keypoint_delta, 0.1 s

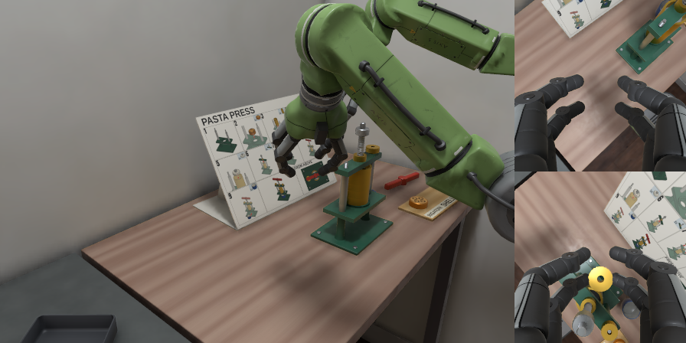R 151 246 885, -46 88 -6, -15 -1 99, 21, tips 18 -18 146, 18 19 146, -18 19 147, -18 -19 147. L 83 263 669, -5 86 51, 100 0 9, 38, tips 18 27 147, 18 -27 146, -18 -27 146, -18 27 146. Base. Camera 522, 0 39 92, 100 0 0

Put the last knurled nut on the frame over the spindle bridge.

R507512484514499478498500484t501500500i500500500m500468484r500531485 L500500500505500500496500500i500500500m500500500r500500500 B500500500
